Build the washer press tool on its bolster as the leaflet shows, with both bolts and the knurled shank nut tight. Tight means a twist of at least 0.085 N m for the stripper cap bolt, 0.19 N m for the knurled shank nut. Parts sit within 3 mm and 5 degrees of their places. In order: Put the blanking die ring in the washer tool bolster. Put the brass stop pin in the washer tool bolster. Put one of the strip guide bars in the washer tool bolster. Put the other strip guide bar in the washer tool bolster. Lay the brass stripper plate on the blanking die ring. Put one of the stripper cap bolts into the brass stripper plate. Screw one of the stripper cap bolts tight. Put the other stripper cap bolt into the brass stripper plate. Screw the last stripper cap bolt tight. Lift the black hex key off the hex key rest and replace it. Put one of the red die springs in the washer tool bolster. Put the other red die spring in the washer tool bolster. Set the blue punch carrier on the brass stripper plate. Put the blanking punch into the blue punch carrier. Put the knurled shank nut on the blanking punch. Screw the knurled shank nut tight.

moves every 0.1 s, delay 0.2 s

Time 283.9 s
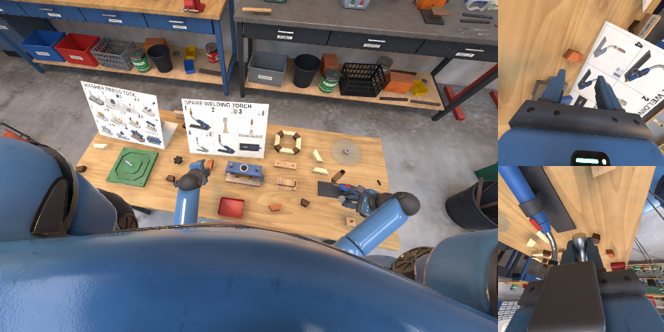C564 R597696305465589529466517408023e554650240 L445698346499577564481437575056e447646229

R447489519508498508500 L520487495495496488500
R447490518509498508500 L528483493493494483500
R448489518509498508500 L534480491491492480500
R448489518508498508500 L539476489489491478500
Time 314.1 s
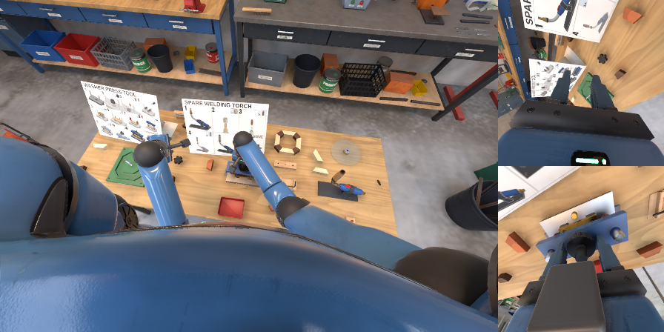C564 R493705349500600500599500488059e531637280 L419655350482577561505563423039e450650248

R499500500500443500500
R499500500500443500500
R500500500500442500500
R500500499500442500500
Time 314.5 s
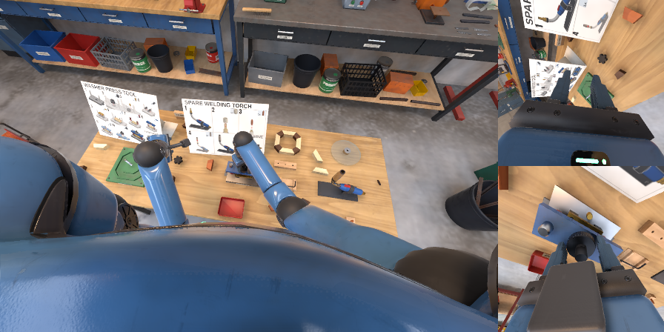C564 R493705349500600500580500560059e531637279 L419655350482577561505563423039e450650248

R500499499500443500500
R500499499500443500500
R501500500501443500500
R501500500501443500500
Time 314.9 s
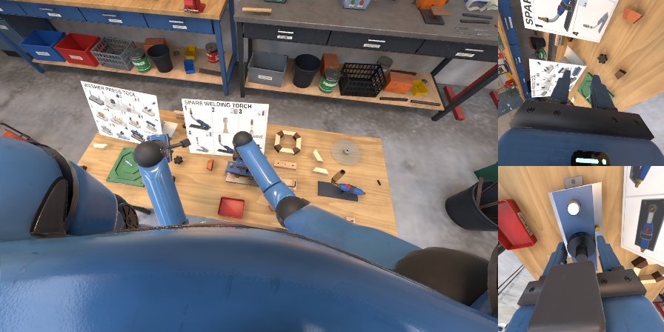C564 R492705349500600499492501600059e531637279 L419655350482577561505563423039e450650248

R500500500500442500500
R500499500500442500500
R500499500500443500500
R500500500500443500500
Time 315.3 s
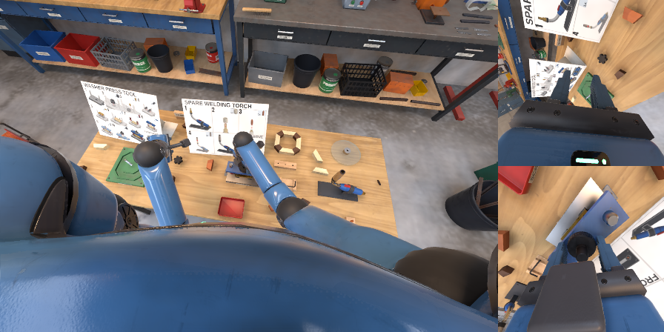C564 R493705349500600500425500566059e531638279 L419655350482577561505563423039e450650248

R500500500500446500500
R501500500500467500500
R501500500500489500500
hold
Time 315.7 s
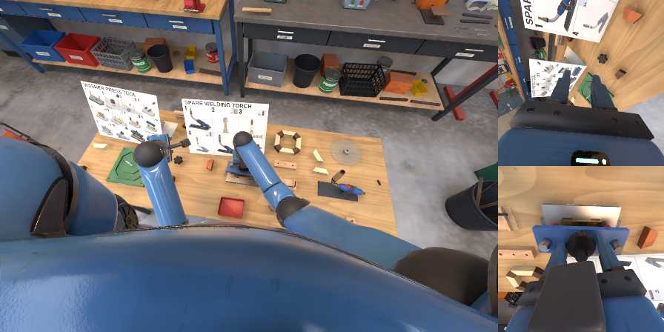C564 R493705349500600500401500485059e531638279 L419655350482577561505563423039e450650248

R500499499
hold
hold
R500500500500501500494
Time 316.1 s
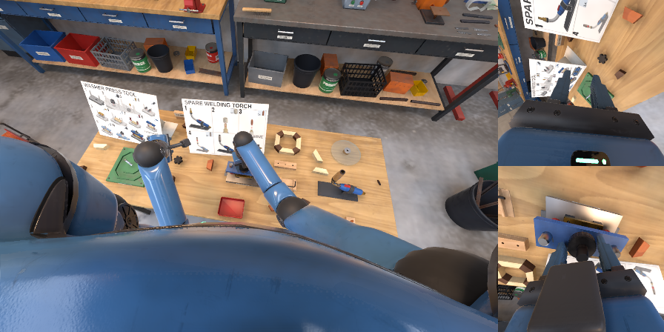C564 R493705349500600500403500476059e531638279 L419655350482577561505563423039e450650248

hold
R499500500500501500500
R499500500500505500494
R500500500500525500500
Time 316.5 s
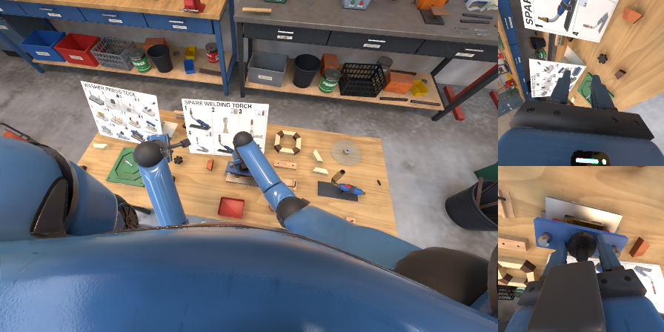C564 R493705349500600500403500477053e531638279 L419655350482577561505563423039e450650248

R500500500500545500494
R500500500500554500500
R500500500500557500500
R500500500500557500500
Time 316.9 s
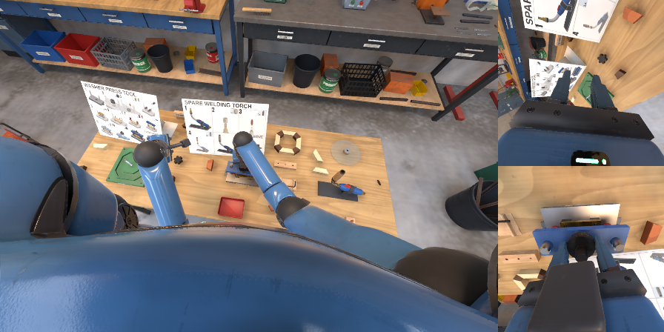C564 R493705349500600500401500514051e531638279 L419655350482577561505563423039e450650248

R500500500500558500500
R500500500500558500500
R500500500500558500500
R500500500500557500500
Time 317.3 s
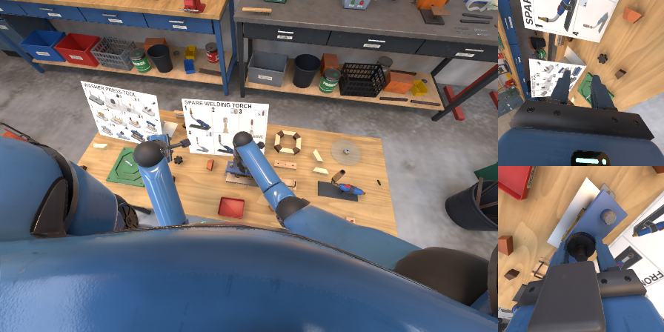C564 R492705349500600500447500585051e531638279 L419655350482577561505563423039e450650248

R500500500500557500500
R501500500500557500500
R501500500500557500500
R501500500500558500500
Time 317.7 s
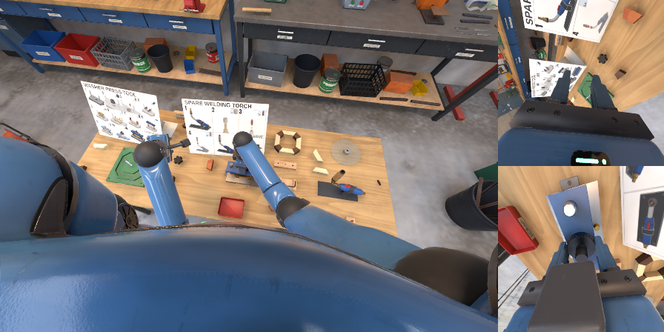C564 R492705349500600500543500590051e531638279 L419655350482577561505563423039e450650248

R501500500500558500500
R500500500500558500500
R500500500500557500500
R500500500500557500500
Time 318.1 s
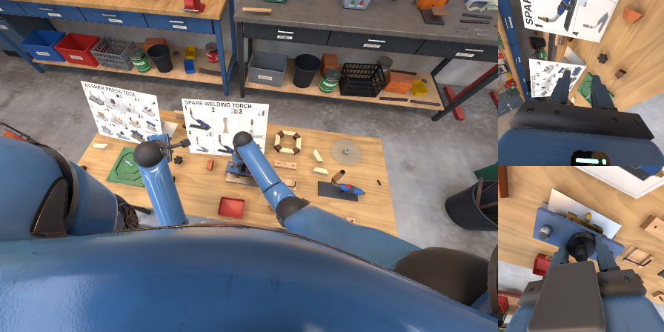C564 R493705349500600500594500534051e531638279 L419655350482577561505563423039e450650248

R500500499500557500500
R500500499500558500500
R500500499500558500500
R500500500500557500500
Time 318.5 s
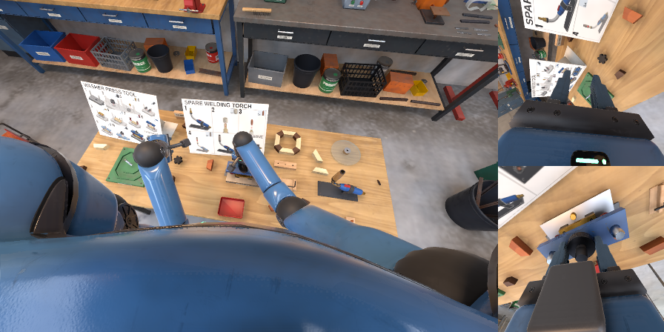C564 R493705349500600500586500449051e531637279 L419655350482577561505563423039e450650248

R500500500500557501500
R500500500500558501500
R500500500500558500500
R500500500500557500500
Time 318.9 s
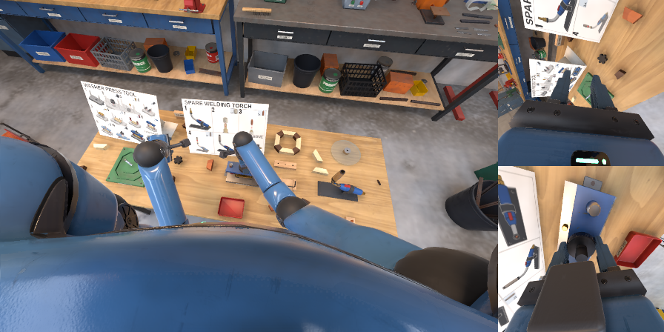C564 R493706349500600500504500400051e531638279 L419655350482577561505563423039e450650248

R500500500500553500500
R500500500500533500500
R500500500500512500500
hold
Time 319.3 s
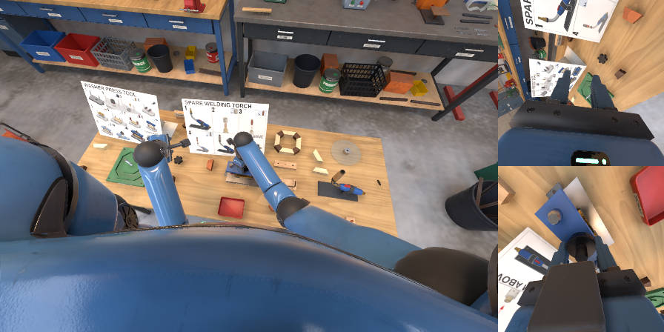C564 R493706349500600500435500424051e531638279 L419655350482577561505563423039e450650248

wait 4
R500501500
hold
hold
R500501500500499500514
R500501500500499500508
R500501500500499500500
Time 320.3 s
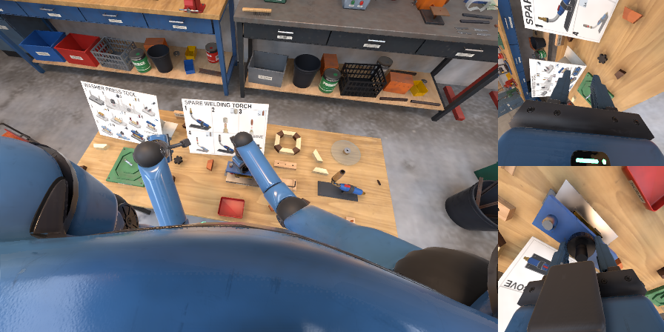C564 R493706349500600500428500431051e531638279 L419655350482577561505563423039e450650248

R500501500500495500500
R500500500500475500500
R500499500500455500500
R500499500500446500500
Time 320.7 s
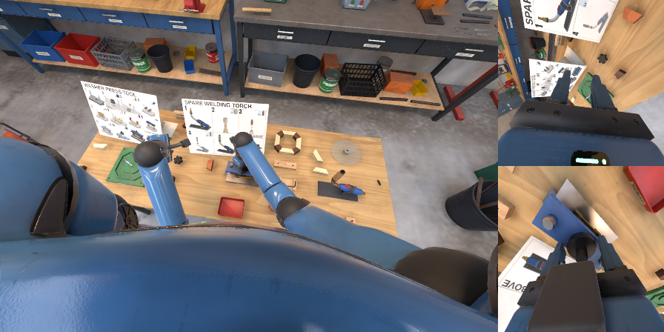C564 R493706349500600500434500424059e531638279 L419655350482577561505563423039e450650248

R500499500500443500500
R500500500500442500500
R500500500500443500500
R500500500500443500500
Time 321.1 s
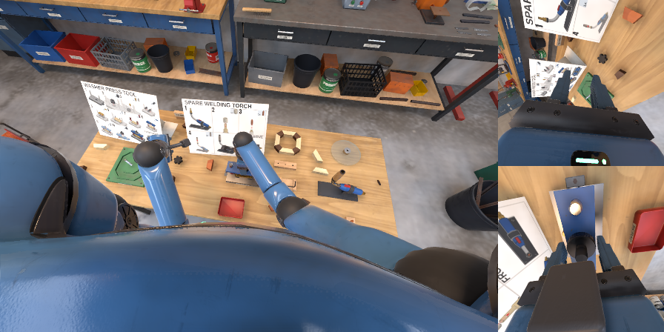C564 R493706349500600500501500400059e531638279 L419655350482577561505563423039e450650248

R500500500500442500500
R500500500500442500500
R500499500500443500500
R500499500500443500500
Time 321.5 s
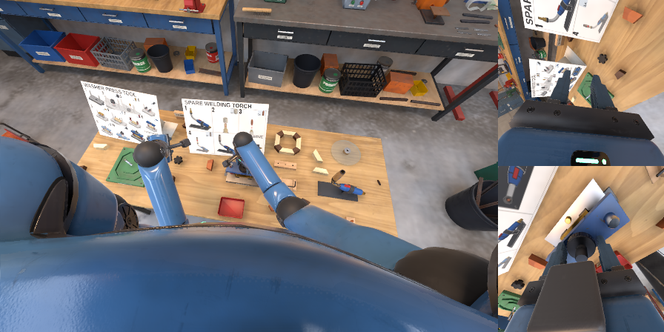C564 R493706349500600500584500446059e531638279 L419655350482577561505563423039e450650248

R500500500500443500500
R500500500500442500500
R500500500500442500500
R500500500500443500500
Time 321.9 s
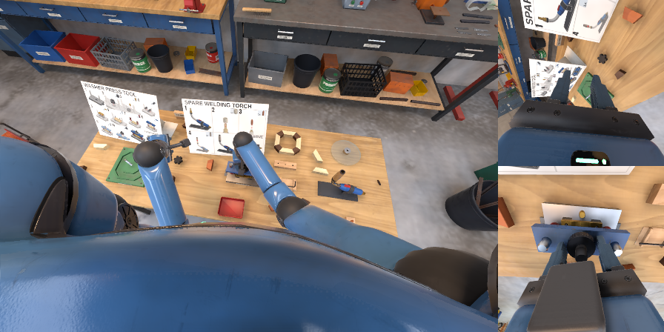C564 R493706349500600500598500520059e531638279 L419655350482577561505563423039e450650248

R500500499500443500500
R500499499500443500500
R500500499500443500500
R500500500500443500500
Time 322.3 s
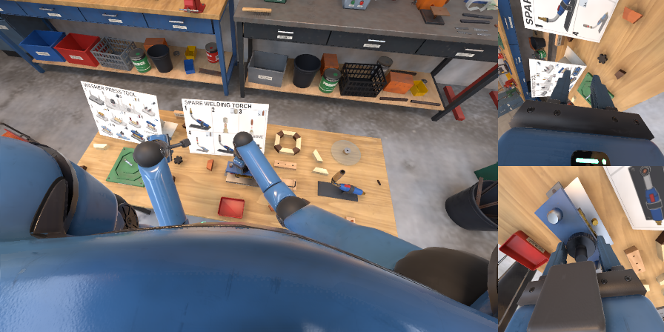C564 R493706349500600500536500593059e531637279 L419655350482577561505563423039e450650248

R500500500501442500500
R500499500501442500500
R500500499500443500500
R500500500500443500500
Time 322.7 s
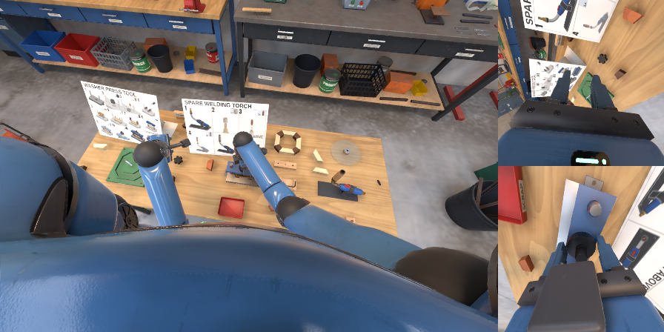C564 R493706349500600500450500587059e531638279 L419655350482577561505563423039e450650248

R500500500500443500500
R500499500500443500500
R500499500500446500500
R500500500500467500500
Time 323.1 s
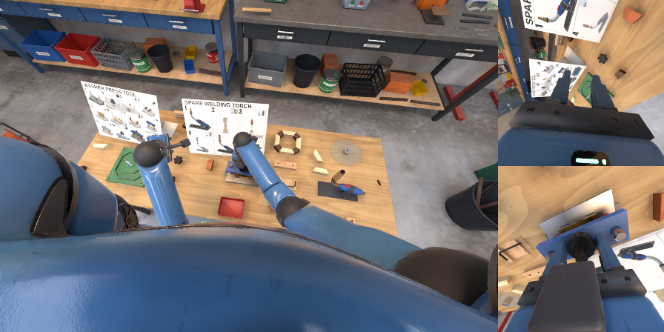C564 R493706349500600500401500517059e531637279 L419655350482577561505563423039e450650248

R501500500500489500500
hold
hold
R500500499500501500494
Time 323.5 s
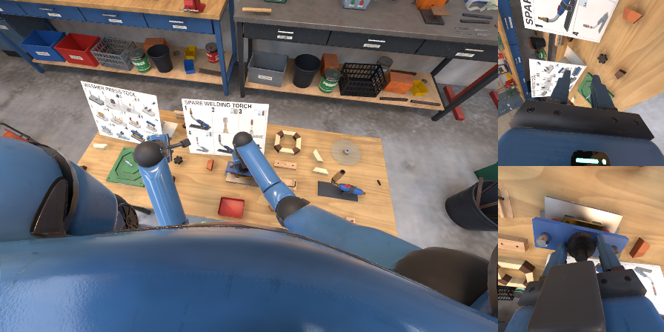C564 R493706349500600500403500476059e531637280 L419655350482577561505563423039e450650248

hold
R499499500501501500500
R500499500501506500500
R500500500500525500500
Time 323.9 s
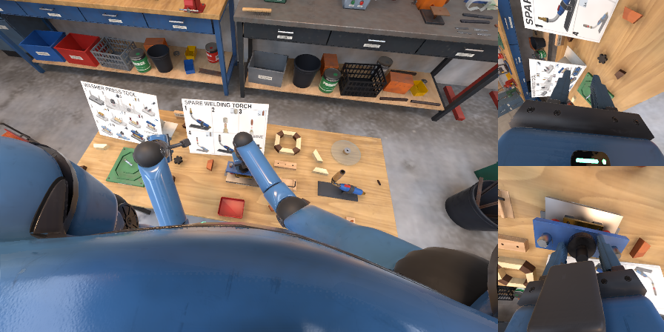C564 R493706349500600500403500476059e531638279 L419655350482577561505563423039e450650248

R500500500499545500494
R500500500500554500500
R500499500500557500500
R500499500500557500500
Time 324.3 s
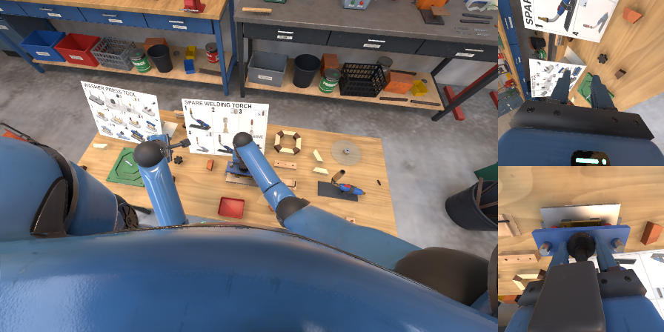C564 R493706349500600500401500514051e531638279 L419655350482577561505563423039e450650248

R500499500500557500494
R500499500500558500500
R500500500500558500500
R500500500500558500500
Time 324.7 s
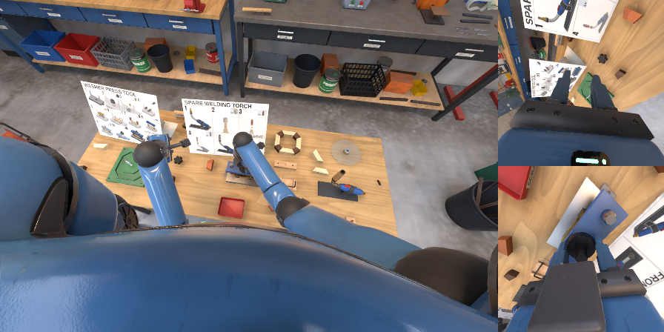C564 R493706349500600500457500590051e531638279 L419655350482577561505563423039e450650248

R500500500500557500500
R500500500500557500500
R500500500500557500500
R500500500500558500500
